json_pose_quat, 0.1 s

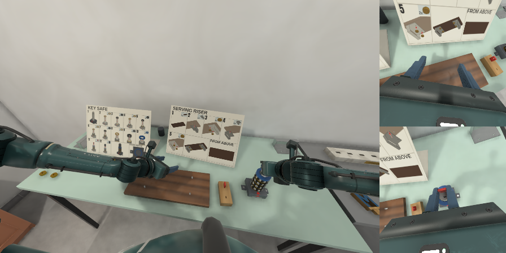R 470 -254 957, 64 -2 -77, 0 -100 3, 19. L 461 163 914, 67 -37 -64, -48 -88 1, 78. Base. Camera 115 13 1404, 79 12 -60, 15 -99 0
{"right": {"position": [0.470, -0.254, 0.957], "rotation": [0.013, 0.940, 0.002, 0.340], "gripper": 0.019}, "left": {"position": [0.461, 0.163, 0.914], "rotation": [0.108, 0.878, -0.224, 0.408], "gripper": 0.078}, "base": [0.000, 0.000, 0.000]}

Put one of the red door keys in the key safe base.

{"right": {"position": [0.470, -0.253, 0.957], "rotation": [0.008, 0.941, 0.005, 0.339], "gripper": 0.033}}
